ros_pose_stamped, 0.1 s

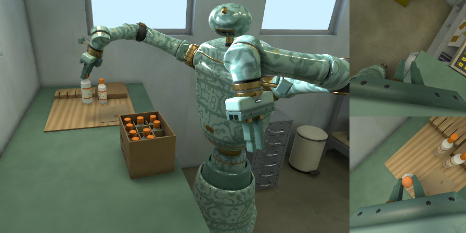R 603 -404 243, 31 -34 -89, -74 -68 0, 25. L 457 487 294, -1 35 -94, 100 0 -1, 16. Base. Camera 919 825 617, -51 -75 -43, -84 55 4
right_pose: {position: {x: 0.6025, y: -0.4037, z: 0.2431}, orientation: {x: 0.890, y: -0.390, z: 0.217, w: 0.094}}
right_gripper: {position: 0.0247}
left_pose: {position: {x: 0.4569, y: 0.4865, z: 0.2943}, orientation: {x: -0.697, y: -0.695, z: -0.121, w: 0.130}}
left_gripper: {position: 0.0161}
base: {forward: 0.0000, left: 0.0000, turn_left: 0.000}

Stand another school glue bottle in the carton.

right_pose: {position: {x: 0.5901, y: -0.3519, z: 0.2642}, orientation: {x: 0.897, y: -0.373, z: 0.219, w: 0.090}}
right_gripper: {position: 0.0000}
left_pose: {position: {x: 0.4570, y: 0.4869, z: 0.2941}, orientation: {x: -0.697, y: -0.695, z: -0.121, w: 0.130}}
